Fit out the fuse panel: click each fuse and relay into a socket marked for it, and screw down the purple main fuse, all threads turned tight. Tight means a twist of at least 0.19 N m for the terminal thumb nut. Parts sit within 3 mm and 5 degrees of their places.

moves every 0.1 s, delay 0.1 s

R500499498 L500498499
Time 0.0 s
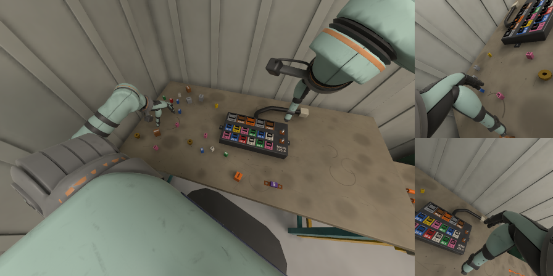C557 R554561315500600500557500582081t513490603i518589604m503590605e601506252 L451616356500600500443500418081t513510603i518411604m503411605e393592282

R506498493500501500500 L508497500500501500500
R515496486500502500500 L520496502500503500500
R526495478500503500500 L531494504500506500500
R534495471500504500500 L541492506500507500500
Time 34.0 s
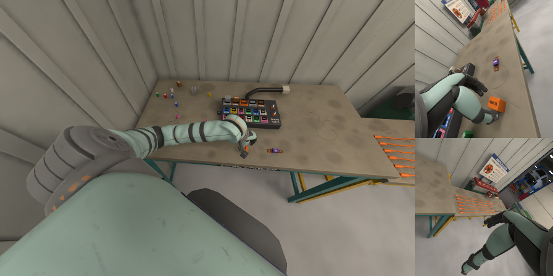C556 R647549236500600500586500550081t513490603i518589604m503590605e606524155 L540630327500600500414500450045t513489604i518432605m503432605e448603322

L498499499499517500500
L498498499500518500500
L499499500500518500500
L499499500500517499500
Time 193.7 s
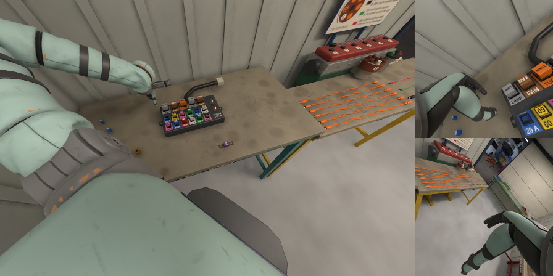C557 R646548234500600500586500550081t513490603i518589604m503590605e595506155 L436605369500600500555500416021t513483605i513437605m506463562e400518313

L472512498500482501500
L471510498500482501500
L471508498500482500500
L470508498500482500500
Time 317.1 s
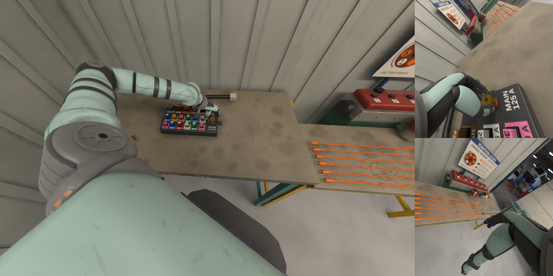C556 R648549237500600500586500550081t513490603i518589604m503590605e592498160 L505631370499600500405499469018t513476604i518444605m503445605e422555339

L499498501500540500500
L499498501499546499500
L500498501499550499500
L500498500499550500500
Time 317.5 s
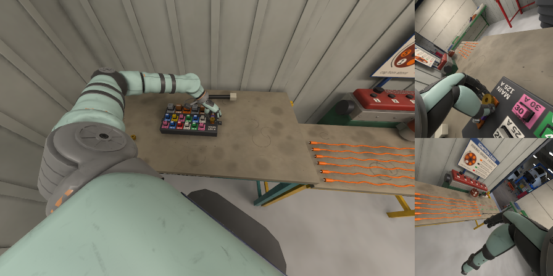C556 R648549237500600500586500550081t513490603i518589604m503590605e592498160 L505631370499600500405499532018t513476604i519444605m503445605e427561341

L500498500499550500500t499486496i499512496
L500498500500551500500
L500497499500551500500
L500497499500550500500
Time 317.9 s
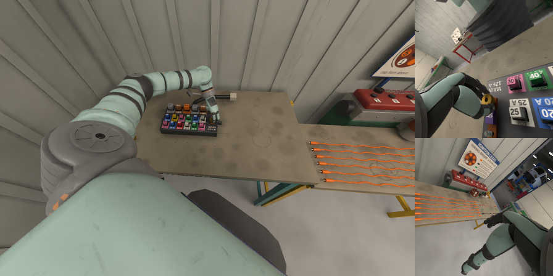C556 R648549237500600500586500550081t513490603i518589604m503590605e592498160 L505631370500600500455500589018t513476604i519444605m503445605e445567344

L500498499500550500500
L500497499501550501500e539496500
L500497499501551501500
L500497499500551501500
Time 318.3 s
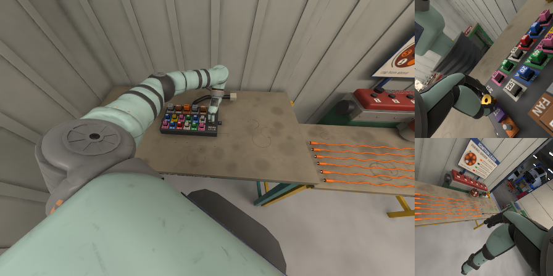C556 R648549237500600500587500550081t513490603i518589604m503590605e591498160 L505631370501600500530499596018t514476604i518445605m503445605e462567345

L500498499500544501500
L499498499500536500500t496486495i499511497m501504498
L499498499500523500500
hold
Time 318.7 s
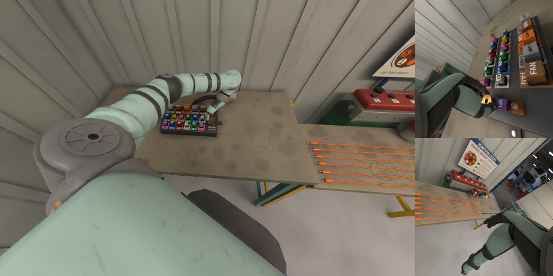C556 R648549237500600500586500550081t513490603i518589604m503590605e591498160 L505631370500600500579500561017t517476604i518446605m503446604e468567344

L500498498500502500500t493486495i499509497
hold
Lt493488497i500508498
L501497498t497494498i500504499m500502499
L501496498t501500500i501500500m500499500
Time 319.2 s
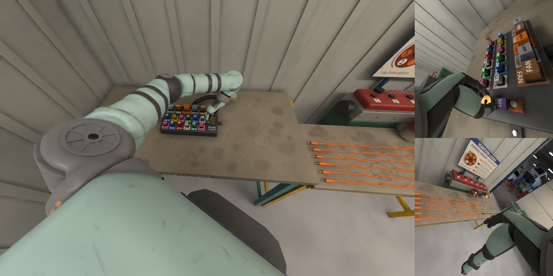C556 R648549237500600500586500550081t513490603i518589604m503590605e591498160 L505631370500600500581500558017t516476604i518446605m503445604e468567344

L500496498500491500500t500501500i500499500
L500496498501477500500t499502500i500499500m500498500
L500497498501464500500t499502500i499498500m500498500
L500498499500455500500t500503500i499497500m500497500
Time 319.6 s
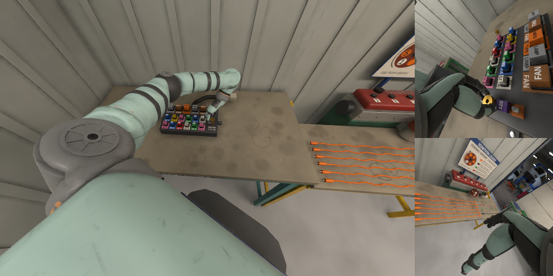C556 R648549237500600500586500550081t513490603i518589604m503590605e591498160 L505631370500600501565500576022t517478604i518444605m503443604e468566345

L499499500499451500500m500498500
L498499500500450499500i500499499
L498498500500449499500t499501500i500499500
L498498499500449499500t498501500i500499500m500499500e458498501
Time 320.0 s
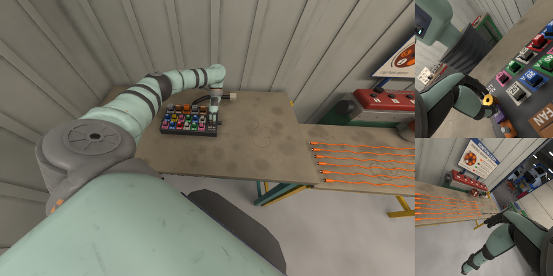C556 R648549237500600500586500550081t513490603i518589604m503590605e591498160 L505631370500600501495499600026t517480604i518441605m503441604e460566345

L498499499500449500500
L499499499500449499500t498501500i500499500
L499498499500449499500t498501500m501499501
L499498499500450499500
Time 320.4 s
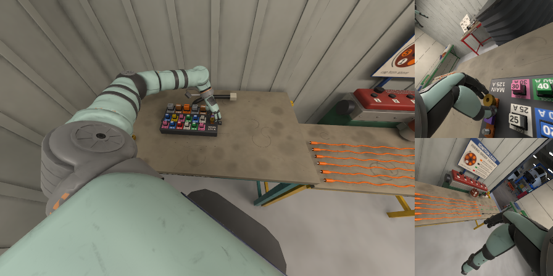C556 R648549237500600500586500550081t513490603i518589604m503590605e591498160 L505630370499600500425499566028t514481604i518440605m503440605e440565344

L499499499501450499500e465482491
L499499499501449500500
L499499498500454500500
L500498498500462499500
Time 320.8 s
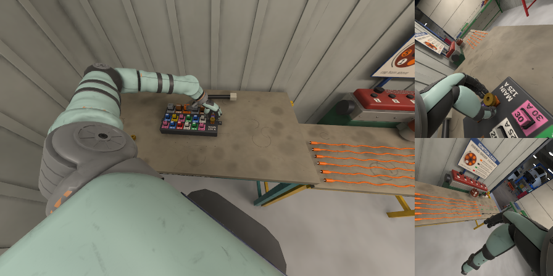C556 R648549237500600500586500550081t513490603i518589604m503590605e592498160 L505631371498600500400498495030t513482604i518439605m504439605e425557340

L501498497500465499500e492499496
L500498497500462499500e489519492
L499498499501456500500
L499498501501452500500
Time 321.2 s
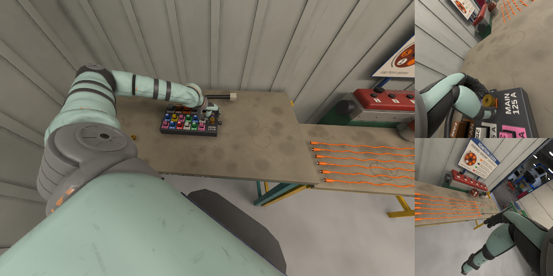C556 R648549237500600500586500550081t513490603i518589604m503590605e592498160 L505631369499600499419498441030t513482604i518439605m504439605e421556338

L500498501501450499500
L500498501501454500500
L500498500501462501500
L500499499501476501500
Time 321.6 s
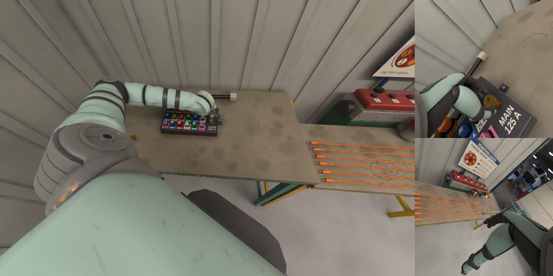C556 R648549237500600500586500550081t513490603i518589604m503590605e592498160 L505630370501600499477499403030t513482604i518439605m504439605e426567339

L500498499501490501500
L499498499
hold
hold
